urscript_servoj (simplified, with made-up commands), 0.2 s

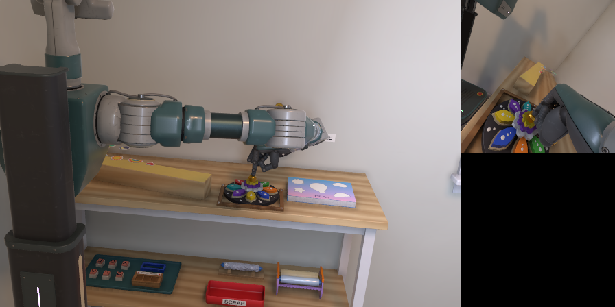R joints 81 78 -99 63 -28 91 75, 428 -426 77, -4 36 -93, 12 93 35, 0, tips 21 44 80, 17 49 125, 6 44 74, -10 40 67, -22 38 59. Torso joints 628. Base. Camera -943 -445 639, 94 7 -34, 9 -99 5
servoj([1.4157, 1.3529, -1.7358, 1.0993, -0.4824, 1.5943, 1.3050])
rq_move(255)
set_thumb([0.021, 0.044, 0.080])
set_index([0.017, 0.049, 0.125])
set_middle([0.006, 0.044, 0.074])
set_ring([-0.010, 0.040, 0.067])
set_little([-0.022, 0.038, 0.059])
set_torso([0.628])
set_base([0.000, 0.000, 0.0000])

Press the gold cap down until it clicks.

servoj([1.3891, 1.3374, -1.7530, 1.0920, -0.4900, 1.5670, 1.2843])
set_index([0.016, 0.048, 0.125])
set_middle([0.006, 0.043, 0.075])
set_ring([-0.010, 0.040, 0.066])
set_torso([0.627])
set_base([0.000, 0.000, 0.0007])
